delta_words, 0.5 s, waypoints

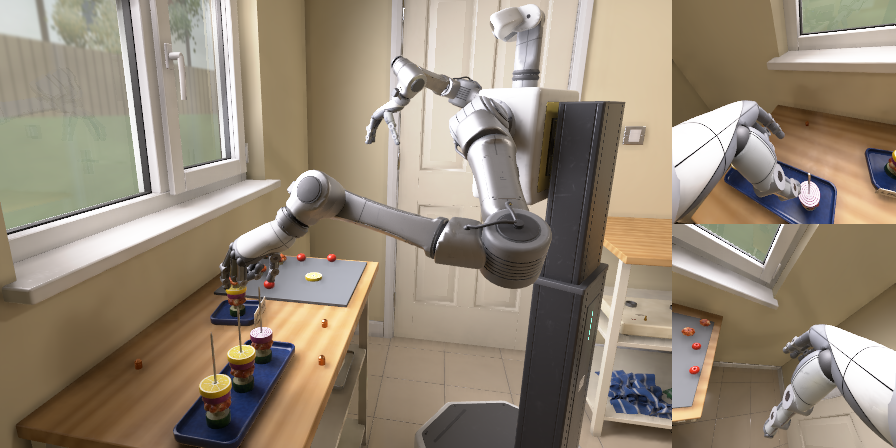R 165 107 1566, 0 100 0, -73 0 69, 104, tips 9 -10 133, 25 112 135, 7 113 135, -11 113 131. L -176 325 804, -20 91 37, 88 0 48, 48, tips 11 -7 134, 17 -94 136, 7 -47 80, -11 -43 71. Base. Camera 536, 0 26 97, 100 1 0

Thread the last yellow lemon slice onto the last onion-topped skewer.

R near 1 L right 36 down 45 away 183 cw 24 close 1t500500500i499500500m500500501r500500500 B500500500
